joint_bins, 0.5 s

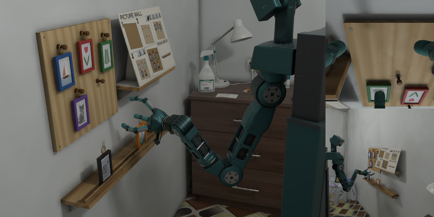R joints -50 17 129 -58 -83 -32, 514 281 975, 89 43 17, -45 75 49, 106, tips 0 -61 152, 53 31 152, -53 31 152. Torso joints 455. Base. Camera -629 1132 1473, 71 -63 -32, -67 -74 -4

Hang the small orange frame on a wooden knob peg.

195 80 133 178 189 133 184 128 128 128 128 128 128 128 128 128 128 128 128 128
